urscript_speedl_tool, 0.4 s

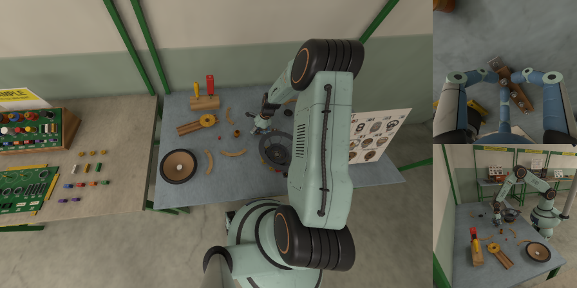R 255 736 495, 0 100 0, 82 0 58, 24, tips 0 -20 133, 17 10 133, -17 10 133. Base. Camera 751, 0 87 48, 100 0 0

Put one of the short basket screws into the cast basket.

speedl(in_tool([0.000, 0.000, 0.000, 0.00, 0.00, 0.00]), a=5)
rq_move(242)
set_thumb([0.000, 0.014, 0.000])
set_index([-0.015, -0.009, 0.000])
set_middle([0.015, -0.007, 0.000])
set_base([0.000, 0.000, 0.000])
